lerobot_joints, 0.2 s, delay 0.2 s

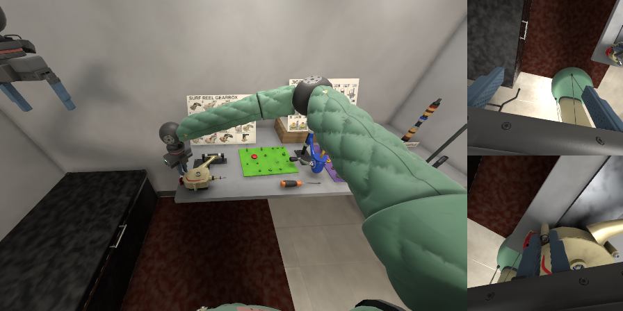R joints 94 8 -107 97 -88 73 -138, 655 196 883, 0 0 -100, 73 -69 0, 14. L joints 127 76 -106 113 106 -105 38, 603 498 1233, 0 0 -100, 0 -100 0, 110. Torso joints 660. Base. Head -4 41. Camera 129 -1 1429, 75 -5 -66, -7 -100 0
{"right_j1.pos": 93.8, "right_j2.pos": 8.1, "right_j3.pos": -107.5, "right_j4.pos": 97.4, "right_j5.pos": -88.1, "right_j6.pos": 72.7, "right_j7.pos": -138.3, "right_grip.pos": 12, "left_j1.pos": 127.2, "left_j2.pos": 76.2, "left_j3.pos": -106.2, "left_j4.pos": 113.0, "left_j5.pos": 106.0, "left_j6.pos": -105.2, "left_j7.pos": 37.7, "left_grip.pos": 100, "t1.pos": 659.9, "forward.pos": 0.0, "left.pos": 0.0, "turn_left.pos": 0.0, "pan.pos": -4.0, "tilt.pos": 41.5}

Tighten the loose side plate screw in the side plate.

{"right_j1.pos": 93.9, "right_j2.pos": 7.9, "right_j3.pos": -107.4, "right_j4.pos": 97.3, "right_j5.pos": -87.8, "right_j6.pos": 72.8, "right_j7.pos": -146.2, "right_grip.pos": 12, "left_j1.pos": 127.3, "left_j2.pos": 76.2, "left_j3.pos": -106.2, "left_j4.pos": 113.0, "left_j5.pos": 106.0, "left_j6.pos": -105.3, "left_j7.pos": 37.7, "left_grip.pos": 100, "t1.pos": 659.3, "forward.pos": 0.0, "left.pos": 0.0, "turn_left.pos": 0.0, "pan.pos": -4.0, "tilt.pos": 41.5}
